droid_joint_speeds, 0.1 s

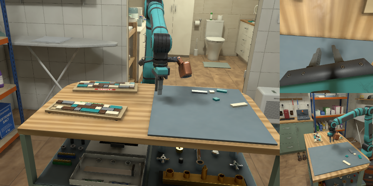R joints 14 7 99 0 73 -100, 703 -159 67, 0 -1 -100, -100 7 0, 36. Camera 1756 -537 492, -90 25 -37, 26 97 2

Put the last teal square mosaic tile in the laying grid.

[-0.36, -0.01, 0.01, 0.00, -0.01, 0.13, 0.68]
